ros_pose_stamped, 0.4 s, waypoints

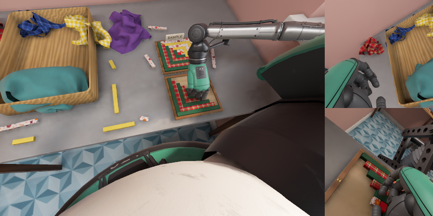R 278 -302 13, 1 -1 -100, -97 26 -1, 9, tips 18 30 107, 18 64 108, 7 43 68, -10 41 60, -22 40 53. L 467 314 303, 0 0 -100, -100 -1 0, 9, tips 18 -30 107, 18 -65 108, 7 -43 74, -10 -41 66, -21 -39 59. Base. Head -27 61. Camera 108 -30 493, 32 -23 -92, -46 -89 6
right_pose: {position: {x: 0.2780, y: -0.3022, z: 0.0129}, orientation: {x: -0.610, y: 0.792, z: -0.005, w: 0.001}}
right_gripper: {position: 0.0092}
right_thumb: {thumb_x: 0.0179, thumb_y: 0.0295, thumb_z: 0.1070}
right_index: {index_x: 0.0175, index_y: 0.0640, index_z: 0.1081}
right_middle: {middle_x: 0.0065, middle_y: 0.0433, middle_z: 0.0684}
right_ring: {ring_x: -0.0098, ring_y: 0.0414, ring_z: 0.0596}
right_little: {little_x: -0.0216, little_y: 0.0400, little_z: 0.0528}
left_pose: {position: {x: 0.4670, y: 0.3142, z: 0.3026}, orientation: {x: -0.710, y: 0.704, z: 0.000, w: 0.002}}
left_gripper: {position: 0.0085}
left_thumb: {thumb_x: 0.0179, thumb_y: -0.0303, thumb_z: 0.1067}
left_index: {index_x: 0.0181, index_y: -0.0645, index_z: 0.1083}
left_middle: {middle_x: 0.0065, middle_y: -0.0430, middle_z: 0.0740}
left_ring: {ring_x: -0.0095, ring_y: -0.0406, ring_z: 0.0664}
left_little: {little_x: -0.0212, little_y: -0.0387, little_z: 0.0595}
base: {forward: 0.0000, left: 0.0000, turn_left: 0.000}
head: {pan: -0.478, tilt: 1.058}

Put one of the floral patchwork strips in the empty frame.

right_pose: {position: {x: 0.2780, y: -0.3016, z: 0.0187}, orientation: {x: -0.608, y: 0.794, z: -0.005, w: 0.001}}
right_gripper: {position: 0.0089}
right_thumb: {thumb_x: 0.0179, thumb_y: 0.0300, thumb_z: 0.1069}
right_index: {index_x: 0.0172, index_y: 0.0644, index_z: 0.1080}
right_middle: {middle_x: 0.0065, middle_y: 0.0434, middle_z: 0.0732}
right_ring: {ring_x: -0.0098, ring_y: 0.0393, ring_z: 0.0643}
right_little: {little_x: -0.0212, little_y: 0.0393, little_z: 0.0582}
left_pose: {position: {x: 0.4672, y: 0.3142, z: 0.3026}, orientation: {x: -0.710, y: 0.704, z: 0.000, w: 0.002}}
left_gripper: {position: 0.0087}
left_thumb: {thumb_x: 0.0178, thumb_y: -0.0293, thumb_z: 0.1073}
left_middle: {middle_x: 0.0065, middle_y: -0.0430, middle_z: 0.0741}
left_ring: {ring_x: -0.0096, ring_y: -0.0407, ring_z: 0.0665}
left_little: {little_x: -0.0210, little_y: -0.0386, little_z: 0.0594}
